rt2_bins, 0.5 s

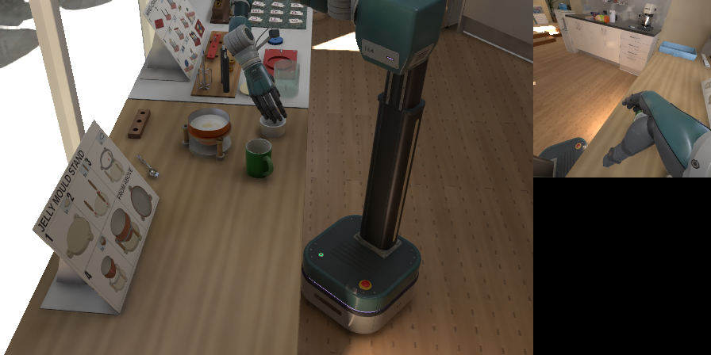R 370 -137 189, -39 31 -87, 63 78 0, 96, tips 15 -11 123, 21 104 124, 4 105 126, -12 106 122, -28 103 103. Base. Camera 1513 923 1168, -56 -54 -63, -70 71 2

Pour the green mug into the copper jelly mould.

1 128 128 128 128 128 128 0 128 128 128 128 128 128 128 128 128 128 128 128 128 128 128 128 128 128
